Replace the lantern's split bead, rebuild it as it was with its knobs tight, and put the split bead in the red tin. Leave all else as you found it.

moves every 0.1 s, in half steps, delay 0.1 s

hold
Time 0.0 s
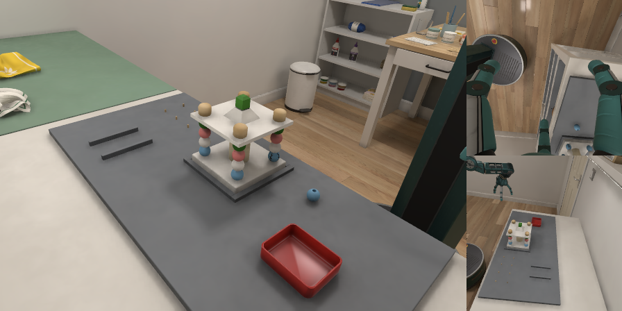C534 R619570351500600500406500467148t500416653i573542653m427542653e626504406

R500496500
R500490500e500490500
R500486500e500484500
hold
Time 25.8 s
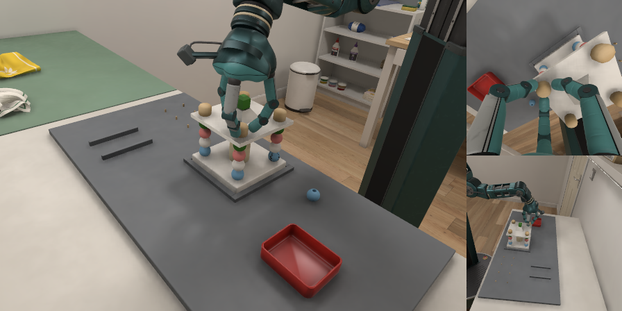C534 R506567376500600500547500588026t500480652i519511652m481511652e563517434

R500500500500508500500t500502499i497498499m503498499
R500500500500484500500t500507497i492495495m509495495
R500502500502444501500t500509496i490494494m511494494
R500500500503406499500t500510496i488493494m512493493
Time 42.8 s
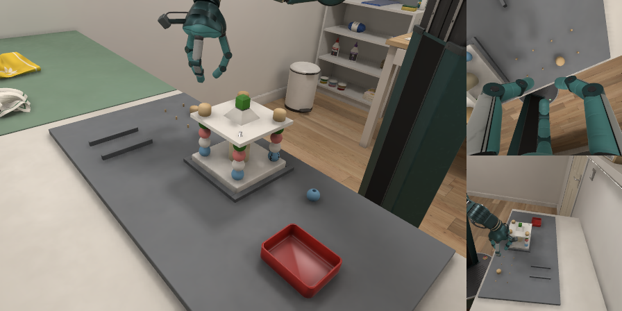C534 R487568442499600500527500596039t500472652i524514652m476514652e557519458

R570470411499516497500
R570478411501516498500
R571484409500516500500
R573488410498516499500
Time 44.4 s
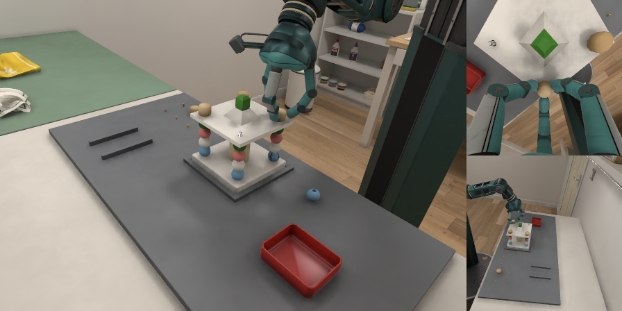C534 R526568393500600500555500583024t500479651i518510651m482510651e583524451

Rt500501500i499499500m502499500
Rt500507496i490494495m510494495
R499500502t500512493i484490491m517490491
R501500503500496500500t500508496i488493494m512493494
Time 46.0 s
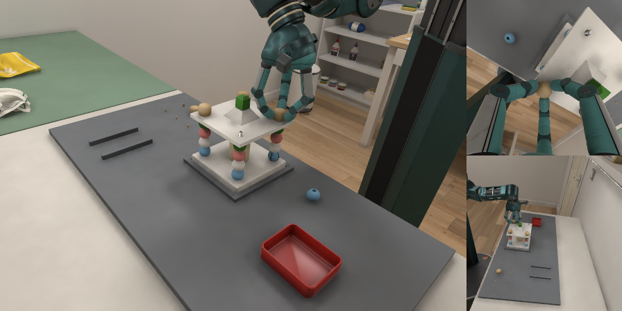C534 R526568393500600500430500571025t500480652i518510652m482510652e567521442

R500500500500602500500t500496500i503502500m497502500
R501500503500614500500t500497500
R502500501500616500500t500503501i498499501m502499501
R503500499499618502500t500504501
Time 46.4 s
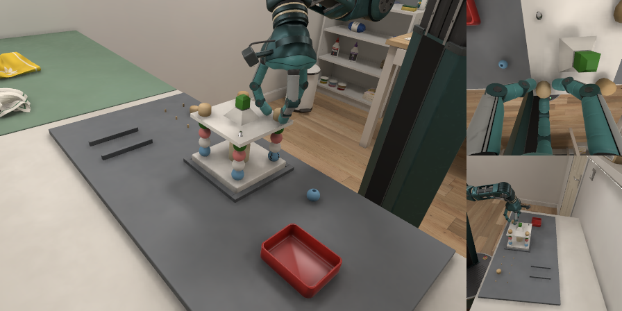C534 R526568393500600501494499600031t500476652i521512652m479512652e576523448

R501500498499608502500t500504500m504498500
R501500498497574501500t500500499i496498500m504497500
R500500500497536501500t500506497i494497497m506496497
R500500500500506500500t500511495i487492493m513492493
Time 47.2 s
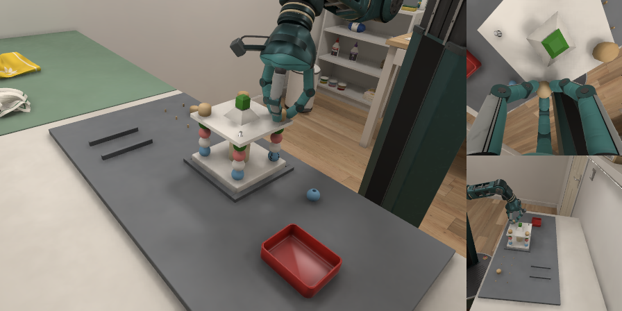C534 R526569393500600500532500595020t500481652i516509651m484509652e582524451

R500498500501382498500m518490489
R500498500500382500500
R500498500500388500500t500511495i487493493m513493493
R500498500498412499500t500503498i496498498m504498498
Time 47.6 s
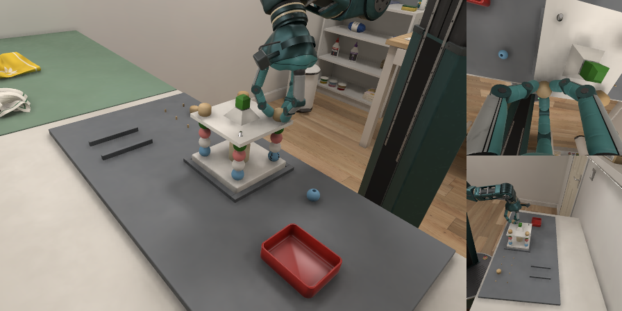C534 R526568393499600500451500587020t500482652i516509651m484509652e573522446

R500498500501446498500t500499500i501500500m499500500
R500498500501492498500t500499500i501501500
R501500498500534500500t500498500i501501500m499501500
R502500501500576500500t500498500i502501500m499501500
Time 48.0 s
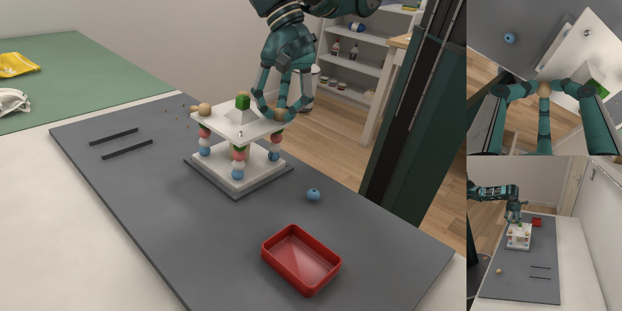C534 R526568393500600500430500571024t500480652i518510652m482510652e567520442

R502500501502604501500t500495500i505503500m495503499
R502500501500616500500t500495500
R500500500499616502500t500503500i498499500m503498500
R500500500499616502500t500504501i497498501m503498501
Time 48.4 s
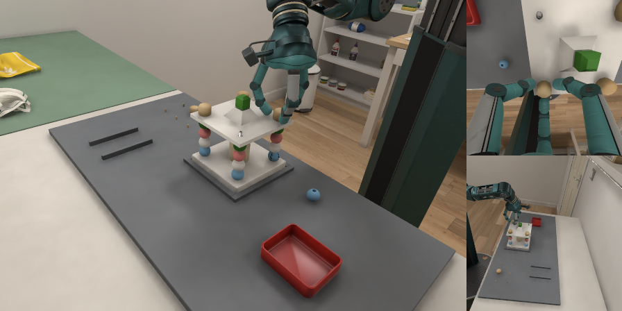C534 R526568393500600500495500600034t500475652i522512652m478513652e576523448

R501500498499608502500
R501500498499574502500t500499500i496498500m504498500
R501500498499536502500t500503499i498499499m502499499
R500500500500506500500t500509496i491495495m510494495
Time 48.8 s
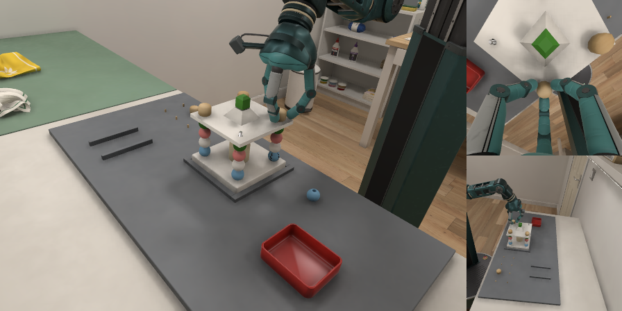C534 R526568393500600500555500583025t500478653i518510653m482510653e583524451

R500500500500480500500t500515494i484491491m517490491
R500500500501440498500t500516492i480488488m520489488
R502500501501404498500t500510496i487492494m514492493
R501500503500386500500
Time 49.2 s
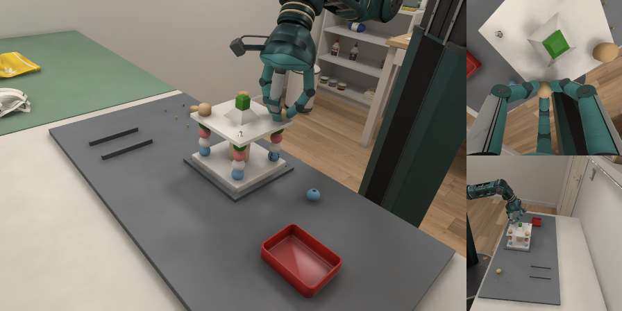C534 R526568393500600500532500595020t500482651i516509651m484509652e582524451

R501500503500382500500t500511495i485492492m515491491
R499500502500382500500t500513494i483491491m517490490
R500500500501388498500t500510496i487493494m513493493
R500500500501412498500t500503499i496498499m504498499
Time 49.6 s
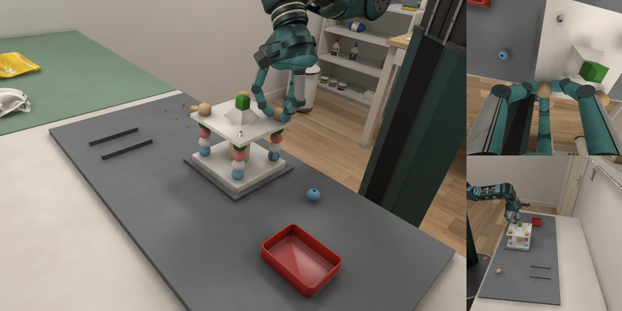C534 R526568393499600500451500587020t500482652i516509652m484509652e573522446

R499500502501446498500t500499500i501500500m499500500
R499500502500492500500t500498500i501501500
R500500500500534500500t500498500i502501500m499501500
R502500501500576500500t500498500i502501500m498501500
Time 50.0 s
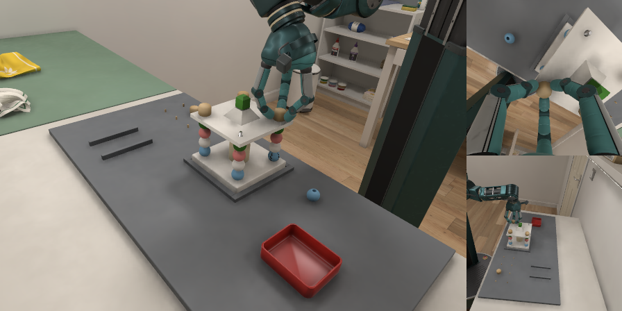C534 R526568393500600500430500571024t500480652i518510652m482510652e567520442

R499500502500604500500t500495500i505503500m495503500
R502500501500616500500t500495500m495503500
R500500500500616500500t500504500i497498500m503498500
R501500498499616502500t500504500i497498500m504498500
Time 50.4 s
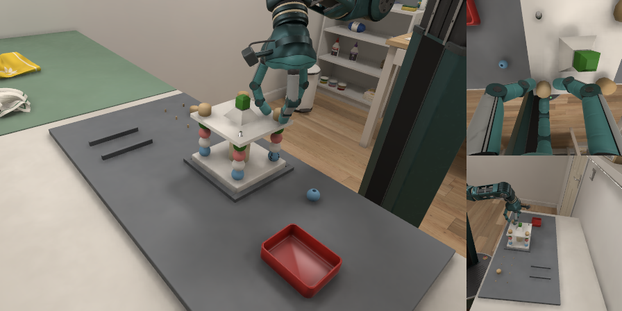C534 R526568393500600501495499600034t500475652i522513652m478513652e576523448

R501500498499608502500t500504500i496498500
R501498498499574502500t500499500i496498500m504497500
R500498500499538502500
R500500500500514500500t500504499i495497498m505497498
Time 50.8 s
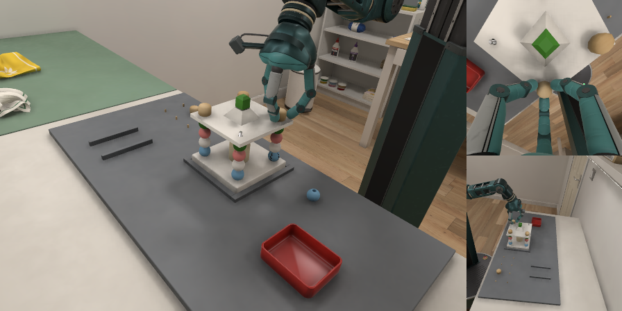C534 R526568393500600500555500583025t500479652i518510653m483510653e583524451

Rt500511496i489493494m512493493
Rt500515493i484491490m517490489
Rt500513494
R500500500499498502500t500510496i488493493m513493493
R500498500500492500500t500509496
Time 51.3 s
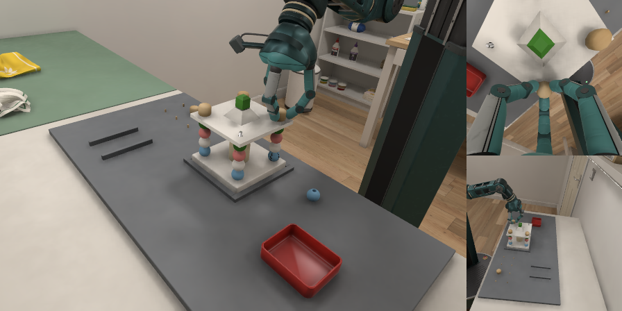C534 R526568393500600500558500581020t500481651i516509651m484509652e583524451

R500498500500476500500
R500500500501438498500
R500500500500404500500
R500500500500386500500
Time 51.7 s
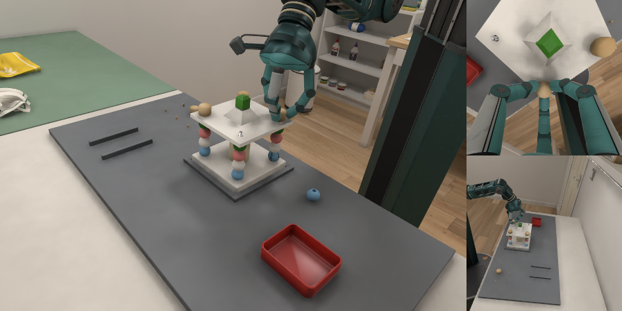C534 R526568393500600500540500591020t500481652i516509651m484509652e582524451

R500500500500382500500t500511495i486493493m515492492
R500500500501382498500t500513494i484492491m516491491
R500500500501388498500t500510496i488494494m512493494
R500498500500412500500t500503499i496498498m504498498
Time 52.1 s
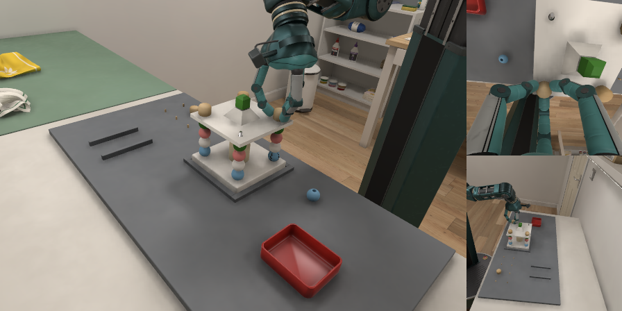C534 R526568393500600500460500592020t500481652i516509651m484509652e573522446

R500498500500446500500t500499500i501500500m499500500
R500500500500492500500t500498500i501501500m499501500
R500500500500534500500t500498500i502501500m499501500
R501500503500576500500t500497500i502501500m499501500
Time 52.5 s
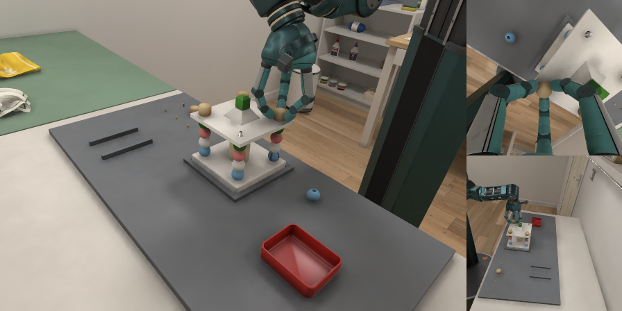C534 R526568393500600500427500569024t500479652i517510652m482510652e567520442

R501500503500604500500t500496500i504503500m495503500
R502500501500616500500t500496500
R501500498500616500500t500503501i498499501m503498500
R501500498499616502500i497498501m504498500
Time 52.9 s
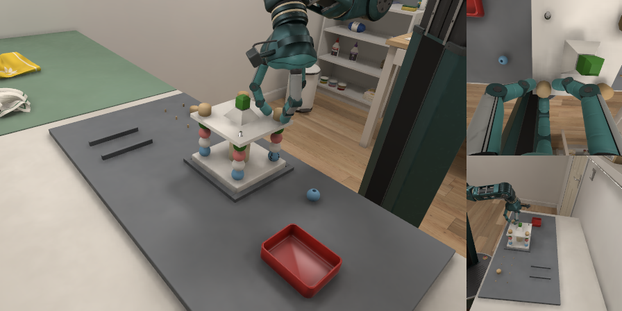C534 R526568393500600501484499599032t500475652i521512652m479512652e576523448

R501500498499608502500
R501498498497574501500t500505500i496497500m504498500
R501498498497536501500t500506497i494496497m507496497
R500500500500506500500t500511495i486492493m514492493
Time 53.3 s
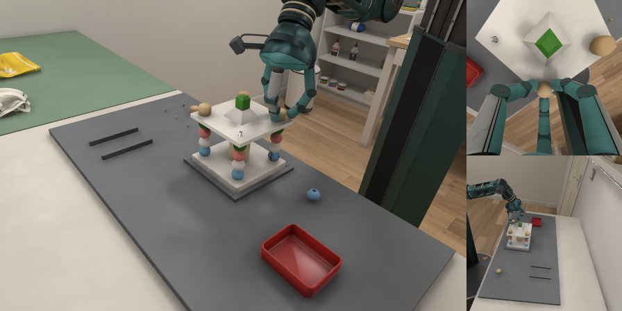C534 R526568393500600500553500585024t500480653i518510653m482510653e583524451

R499502502502480501500t500511494i486492492m514492492
R501500503502440501500
R501500503500404500500
R499500502501386498500t500512494i485491491m515491492
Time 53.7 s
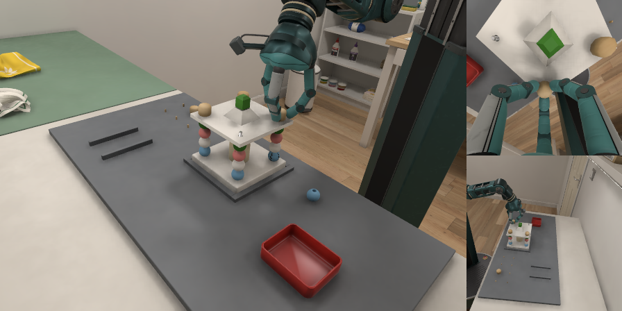C534 R526568393499600500541500591020t500481652i516509652m484509652e582524451

R499500502501380498500t500514494i483490490m517490491
R499500502500380500500t500515493i482489489m518490490
R499498502498386499500t500510495i487492493m513493493
R500498500499410497500t500503498i496498498m504498498
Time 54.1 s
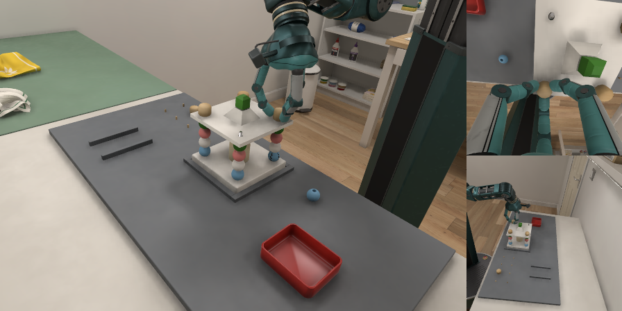C534 R526568393499600500461499592020t500482652i516509652m484509651e573522446

R498498499501444498500t500499500i501500500m499500500
R500500500501492498500t500499500i501501500m499501500
R500500500500534500500t500498500i501501500m499501500
R499500502500576500500t500498500i502501500m499501500
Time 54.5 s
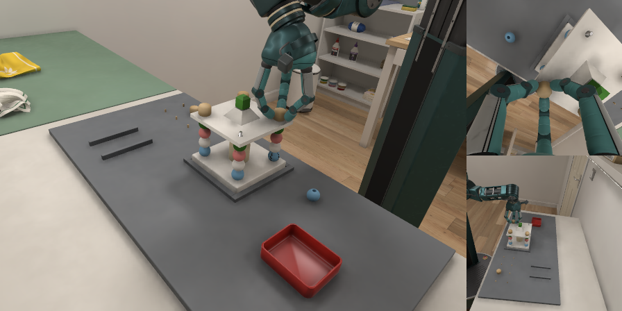C534 R526568393500600500427500569024t500480652i517510652m482510652e567520442

R499500502500602500500t500494500i505503500m496503500
R502500501500616500500m495503500
R503500499500618500500t500503500i497498500m502499500
R503500499499616502500t500504500i496498500
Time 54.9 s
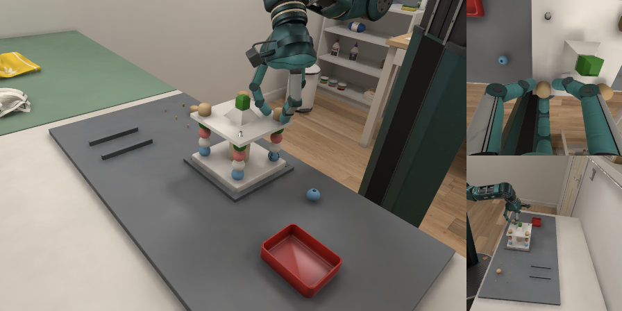C534 R526568393500600501484499599033t500475652i521512652m479512652e576523447

R501500498499606502500t500504500m504498500
R501498498499574502500t500504500i496498500m504498500
R501498498497538501500t500503499i497498499m503498499
R500500500500506500500t500508497i489494495m511494495
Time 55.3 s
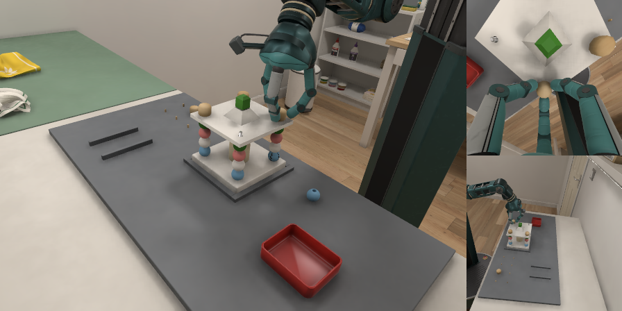C534 R526568393500600500553500585024t500479652i518510652m482510652e583524451

R500502500500480500500t500512494i483490490m516490490
R500502500500438500500
R500500500500402500500
R500500500500386500500
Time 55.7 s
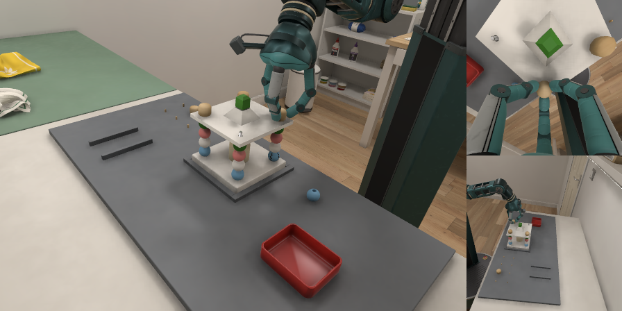C534 R526568393500600500541500591020t500481651i516509651m484509651e582524451

R500500500500384500500t500513494i483490490m517490491
R500500500500382500500
R500500500500388500500t500509496i487493493m512493494
R500500500501412498500t500503499i496498498m504498498
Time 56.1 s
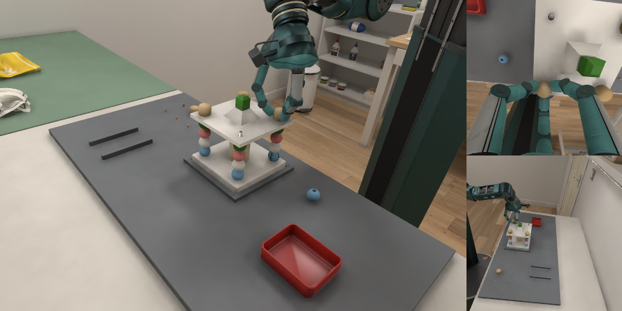C534 R526568393499600500461500592020t500482651i516509651m484509651e573522446

R500500500501446498500t500499500i501500500m499500500
R500500500500492500500t500498500i501501500
R500500500500534500500t500498500i501501500m499501500
R500500500500576500500t500498500i502501500m499501500
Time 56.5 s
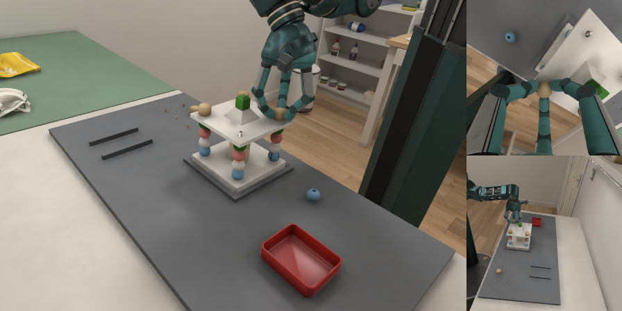C534 R526568393500600500427500569024t500480652i517510652m482510652e567520442

R500500500500604500500t500496500i505503500m496502500
R502500501500616500500t500495500m496503500
R502500501500616500500t500502501i498499501m502499501
R500500500499616502500t500503501i497498501m503498501
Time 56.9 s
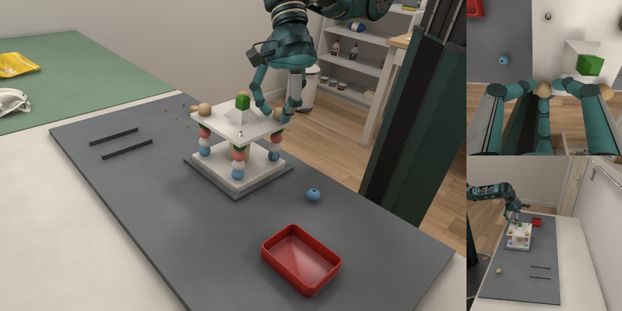C534 R526568393500600501485500599032t500476652i521512652m479512652e576523448

R501500498499608502500t500504500
R501498498499574502500t500501500i495497500m504497500
R501498498499538502500t500505498i494496497m506497497
R500500500500514500500t500511496i487492493m513492493
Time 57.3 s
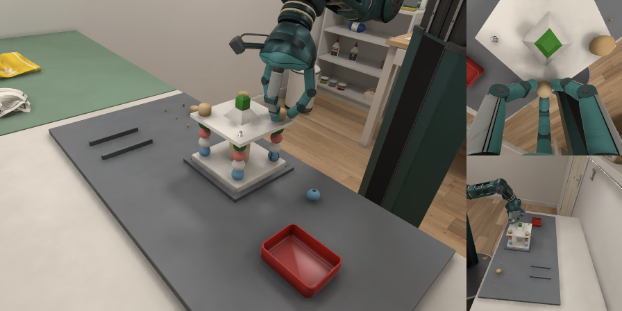C534 R526568393500600500553500585025t500479652i518510653m482510653e583524451

Rt500516493i481489488m519489488
Rt500515493m519489489
Ri481489489
hold
R500500500500492500500
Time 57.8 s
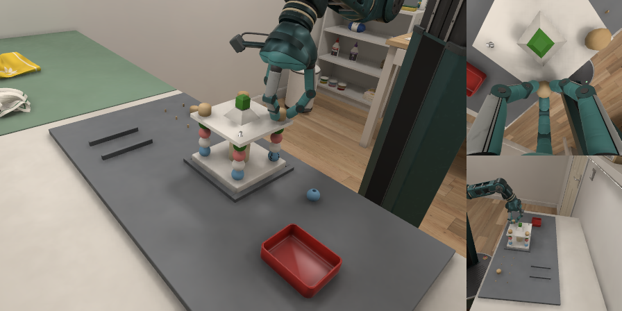C534 R526568393500600500558500581020t500482652i516509652m484509652e583524451

R500500500500476500500
R500500500500438500500
R500500500500404500500
R500500500500386500500
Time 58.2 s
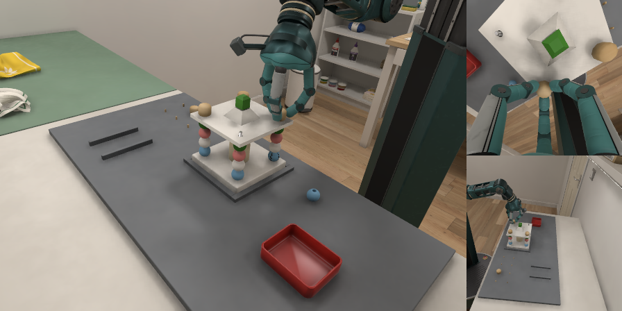C534 R526568393500600500532500595020t500482652i516509652m485509652e582524451

R500500500500382500500
R500500500501382498500
R500500500501388498500t500510495i487493493m513493493
R500500500500412500500t500503498i496498498m504498498
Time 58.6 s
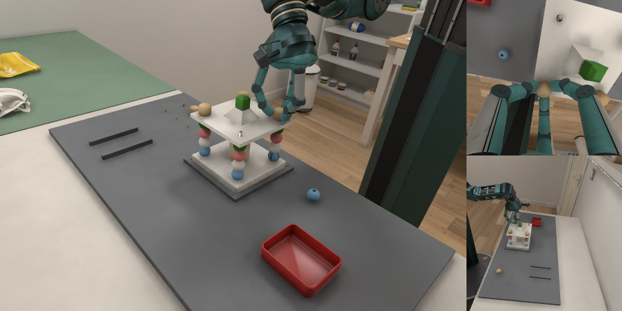C534 R526568393500600500451500587020t500482652i516509652m485509652e573522446

R500500500500446500500t500499500i501500500m499500500
R501500498501492498500t500499500i501501500
R500500500501534498500t500498500i501501500m499501500
R500500500500576500500t500498500i502501500m499501500
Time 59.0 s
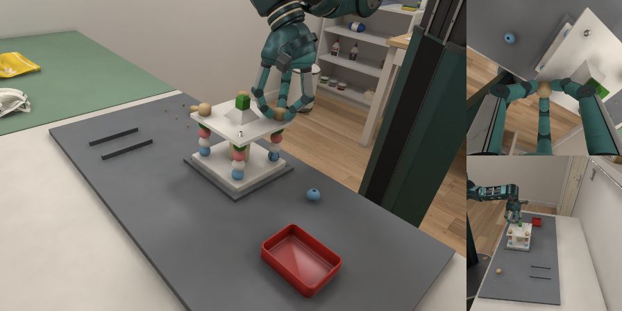C534 R526568393500600500430500571024t500480652i518510652m482510652e567520442

R500500500500604500500t500495500i505503500m495503500
R502500501500616500500t500495500m494503500
R502500501499616502500t500502500i497498500m502499500
R502500501499616502500t500503500i497498500m503498500
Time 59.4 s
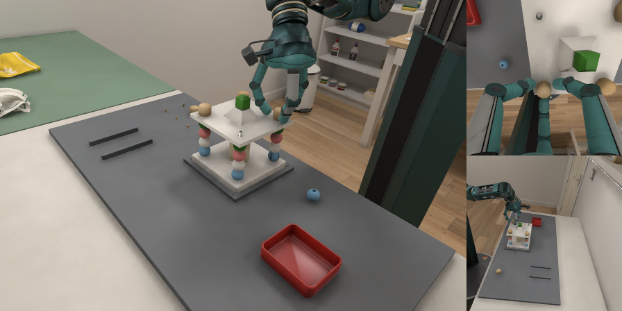C534 R526568393501600500495500600034t500475652i522513652m478513652e575523447

R501498498499608502500i496498500
R499498497499574502500t500503500i496498500m504498500
R501500498499536502500t500499500m504498500
R502502501500506500500t500499500i498499499m501499499
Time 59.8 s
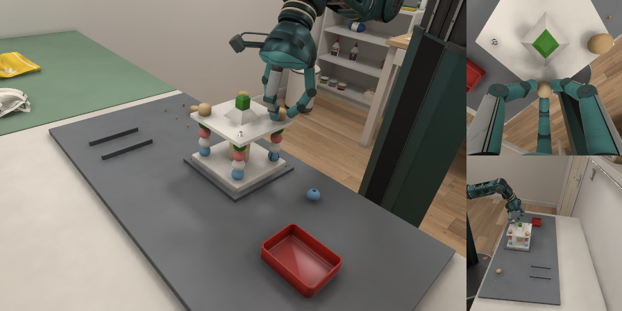C534 R526568393500600500555500583024t500479652i517510652m482510652e583524451

R502500501500480500500t500505498i492496496m507496496
R500500500501440498500t500512495i485491491m514492492
R500500500501404498500t500515493i481489488m518490489
R500500500500386500500t500508496i488493493m511493494
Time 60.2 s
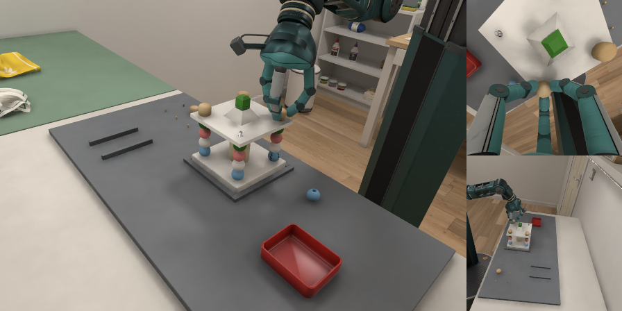C534 R526568393500600500532500595020t500481651i516509651m485509651e582524451

R500500500500382500500t500509496i486492492m513493493
R500500500500382500500t500511495i484491491m515492492
R501500498500388500500t500508497i488493494m511494494
R501500498501412498500t500502499i496498498m503498498
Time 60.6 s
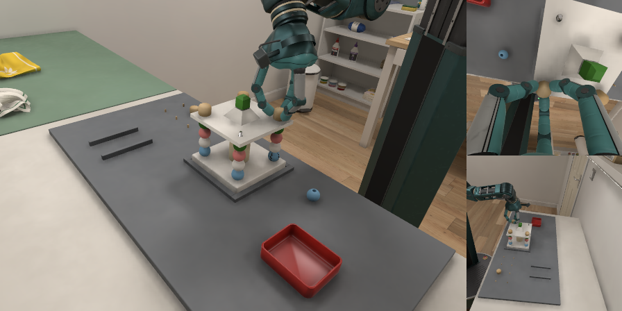C534 R526568393499600500451500587020t500481651i516509651m485509651e573522446

R501500498501446498500t500499500i501500500m499500500
R500500500501492498500t500498500i501501500m499501500
R502500501500534500500t500498500i502501500m499501500
R502500501500576500500t500497500i502501500m499501500
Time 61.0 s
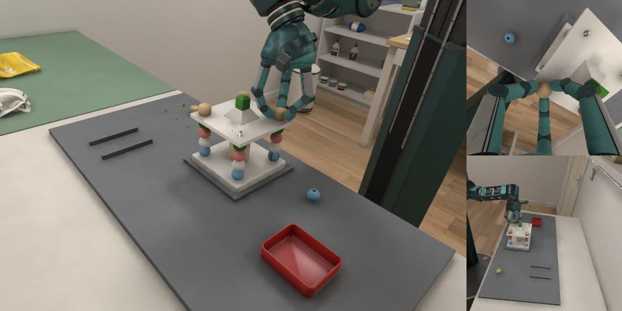C534 R526568393500600500430500571024t500479651i517510652m482510651e567520442

R499500502500604500500i502501500m498501500
R500500500500616500500t500499500
R500500500499616502500t500500502i499499501m501499501
R503498499499616502500t500502502i497498501m502499501
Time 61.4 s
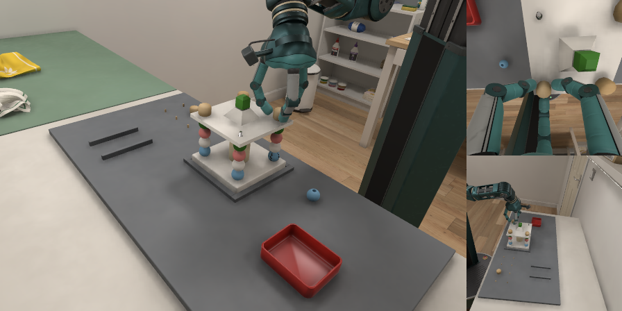C534 R526568393501600500495500600029t500477651i519511652m481511651e575523447

R501498498499608502500t500503501m503498501
R501500498499574502500t500505500i496498500m504498500
R501500498499536502500t500503499i497498499m503498499
R500500500500506500500t500508496i489494494m510494494
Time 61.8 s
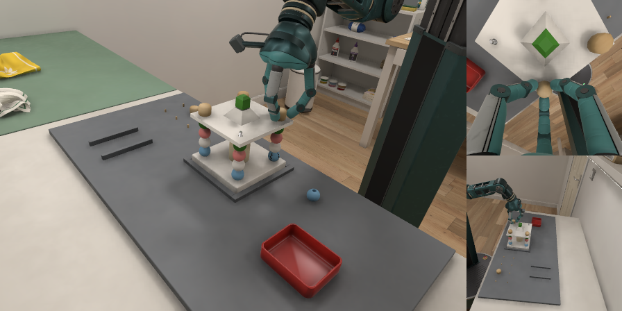C534 R526568393500600500555500583023t500480653i517510653m483510653e583524451

R500500500500480500500t500513493i482490489m517490490
R499500502500440500500t500510495i486492492m513493493
R499500502500404500500
R499500502500386500500i485491492
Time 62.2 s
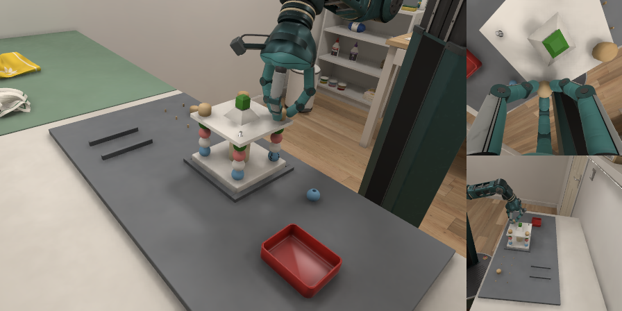C534 R526568393500600500532500595020t500481652i516509652m485509652e582524451

R499500502500380500500t500511495i483490491m514492492
R500500500501380498500t500513494i482489489m516491491
R498498499501388498500t500510495i486492492m512493493
R498498499501412498500t500503499i496498498m504498498
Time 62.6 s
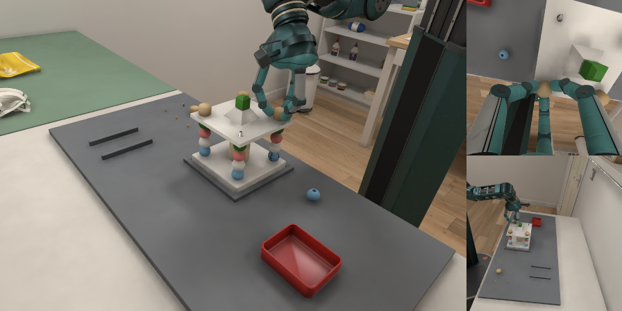C534 R526568393499600500452500587020t500482651i516509652m485509651e573522446

R500498500501444498500t500499500i501500500m499500500
R500500500500490500500t500498500i501501500m499501500
R500500500500534500500t500498500i501501500m499501500
R499500502500576500500t500497500i502501500m499501500
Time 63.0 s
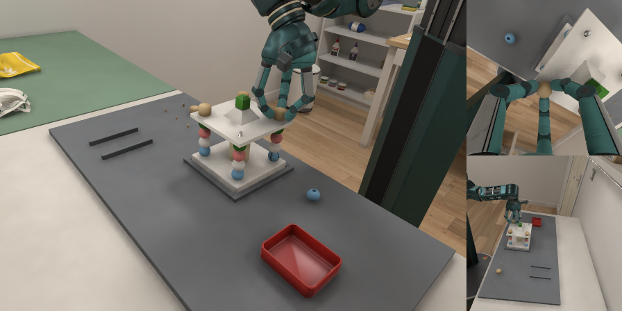C534 R526568393500600500430500571024t500479652i518510652m482510652e567520442

R499500502500604500500t500495500i505503500m495503500
R502500501500616500500m494503500
R503500499500616500500t500503501i496498500m502499501
R503500499500616500500t500503501i496498500m503498501
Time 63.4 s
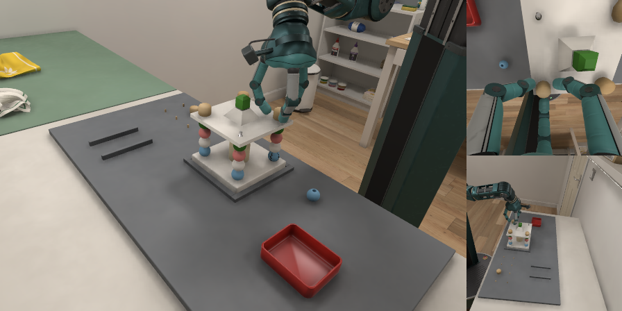C534 R526568393500600500495500600034t500475652i522513652m478513652e576523448

R501500498499608502500t500504500i496497500m504498500
R501498498497574501500t500505500i496498500m505497500
R501498498497538501500t500506498i494496497m507496497
R500500500500514500500t500510495i486492492m514492492
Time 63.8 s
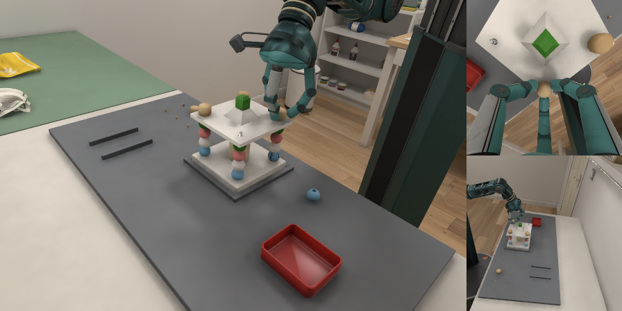C534 R526568393500600499555500583023t500480653i517510653m482510653e583524451

Rt500515492i480488487m520488487
Rm519489489
Ri482489489
R500500500500498500500
R500500500500492500500
R500500500500476500500
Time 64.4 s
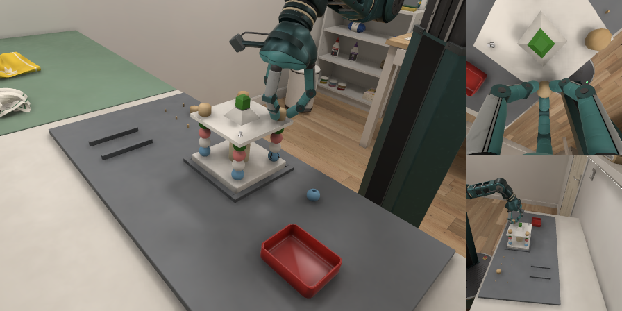C534 R526568393500600500558500582020t500482651i516509652m484509652e583524451

R501500503500438500500
R501500503500404500500
R500500500500386500500
R500500500500382500500
